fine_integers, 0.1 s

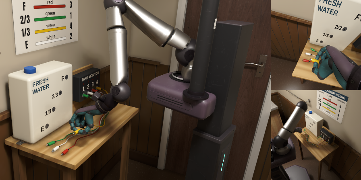R 295 379 873, -2 41 -91, 99 11 3, 0, tips 18 37 105, 19 58 107, 6 43 69, -10 40 61, -21 40 55. Base. Camera -423 996 1420, 56 -75 -35, -78 -62 8
29484,37902,87309,-18724,-21078,-4326,0,1801,3699,10548,1897,5838,10714,611,4350,6858,-974,3998,6112,-2065,3973,5527,0,0,0

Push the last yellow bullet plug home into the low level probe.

30750,37210,92209,-21247,-20008,-4937,0,2001,5399,9448,2197,4038,9614,611,4350,6558,-980,3996,5895,-2083,3938,5412,-6,-2,0
